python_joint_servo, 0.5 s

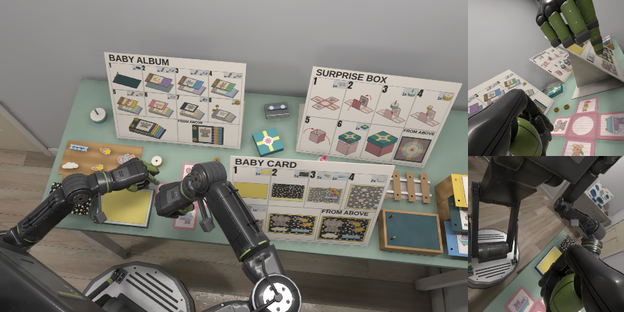R joints 84 39 -91 102 119 -75 -75, 369 -89 169, 1 -1 -100, -67 74 -2, 0, tips 22 45 80, 17 48 125, 6 44 75, -10 40 66, -22 38 59. L joints -5 11 -19 125 21 -48 -5, 429 41 96, 40 -34 -85, -76 41 -51, 0, tips 22 -44 80, 17 -47 124, 6 -44 75, -10 -40 66, -22 -39 59. Torso joints 455. Base. Camera 220 -366 1147, 35 22 -91, 54 -84 0
right.servo_j([1.468, 0.689, -1.583, 1.787, 2.079, -1.307, -1.303])
right.gripper.move(0.000)
right.move_thumb(0.022, 0.045, 0.080)
right.move_index(0.017, 0.048, 0.125)
right.move_middle(0.006, 0.044, 0.075)
right.move_ring(-0.010, 0.040, 0.066)
right.move_little(-0.022, 0.038, 0.059)
left.servo_j([-0.093, 0.190, -0.336, 2.173, 0.365, -0.841, -0.094])
left.gripper.move(0.000)
left.move_thumb(0.022, -0.044, 0.080)
left.move_index(0.017, -0.047, 0.124)
left.move_middle(0.006, -0.044, 0.075)
left.move_ring(-0.010, -0.040, 0.066)
left.move_little(-0.022, -0.039, 0.059)
torso.move(0.455)
base.move(0.000, 0.000, 0.000)

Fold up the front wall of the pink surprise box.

right.servo_j([1.408, 0.467, -1.716, 1.620, 1.966, -1.421, -1.404])
right.move_thumb(0.022, 0.044, 0.080)
right.move_middle(0.006, 0.044, 0.076)
right.move_ring(-0.010, 0.040, 0.067)
left.servo_j([-0.095, 0.190, -0.336, 2.173, 0.366, -0.839, -0.095])
left.move_thumb(0.021, -0.044, 0.080)
left.move_index(0.017, -0.048, 0.125)
left.move_middle(0.006, -0.043, 0.075)
left.move_ring(-0.010, -0.040, 0.067)
